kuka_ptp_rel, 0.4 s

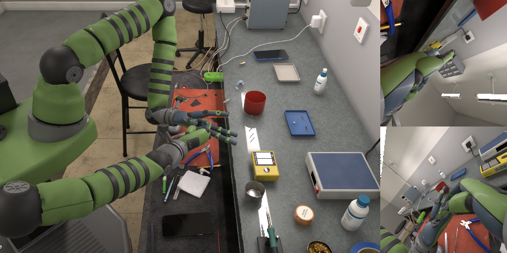R joints -19 97 46 78 -84 -14 76, 337 510 155, -67 68 -29, 69 72 8, 5, tips 17 25 147, 16 56 144, 6 34 74. L joints 95 56 24 135 -79 -93 142, 382 527 230, 57 6 82, -80 -20 57, 55, tips 79 -102 100, 37 -166 107, 6 -179 113. Torso joints 493. Camera 909 -84 895, -52 52 -68, 71 71 0

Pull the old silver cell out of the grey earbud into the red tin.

R: PTP_REL {A1 -0.27, A2 -0.01, A3 -0.08, A4 -0.49, A5 -1.02, A6 -0.04, A7 1.27}
R: GRIP(2.6)
R: SET_thumb({thumb_x 0.1, thumb_y -1.0, thumb_z 0.0})
R: SET_index({index_x 0.3, index_y -1.0, index_z -0.3})
R: SET_middle({middle_x -0.1, middle_y -1.0, middle_z 7.6})
L: GRIP(54.5)
